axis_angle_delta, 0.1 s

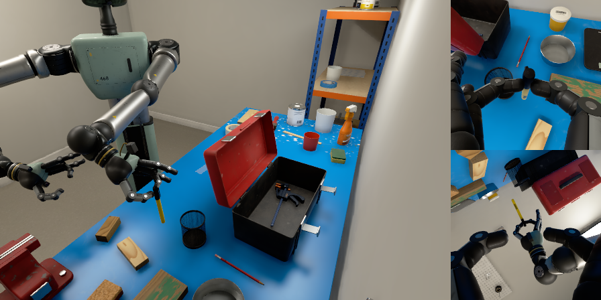R 592 -175 188, 38 90 -22, -80 43 41, 40, tips 0 -30 129, 23 101 131, 0 28 131, -23 103 129. L 805 106 257, 44 69 -58, 82 -57 -7, 6, tips 0 15 130, 23 -77 145, 0 -9 131, -23 -77 145. Camera 1376 138 714, -82 24 -51, 28 96 0

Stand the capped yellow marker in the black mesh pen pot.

right position: 0.0 0.1 0.0; gripper: 4.0; thumb: 0.0 0.0 0.0; index: 0.0 0.3 -0.3; middle: 0.0 -0.1 0.0; ring: 0.0 0.0 0.0
left position: -2.0 3.5 -1.0; rotation: 0.87 -0.33 0.37 8.2; gripper: 0.0; thumb: 0.0 -0.7 -0.4; index: 0.0 0.1 0.0; middle: 0.0 1.1 -0.6; ring: 0.0 0.0 0.0
